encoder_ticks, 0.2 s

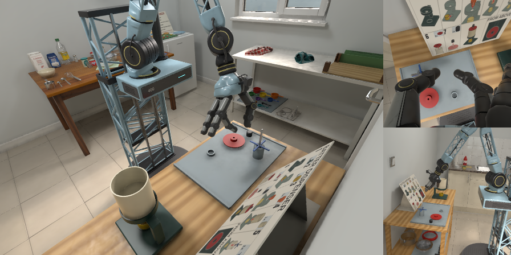R joints -20 19 -20 132 -38 6 150, 647 -27 1010, 44 -16 -88, -36 -93 -1, 31, tips 0 -28 176, 30 125 156, 0 26 178, -30 125 157. Torso joints 527. Camera 935 -530 1418, -59 55 -59, 72 69 -7
1821,2260,1819,3545,1618,2117,3755,31,0,-28,176,30,125,156,0,26,178,-30,125,157,527

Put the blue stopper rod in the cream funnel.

1747,2280,1783,3538,1621,2102,3774,31,0,-28,176,30,125,156,0,26,178,-30,124,157,527
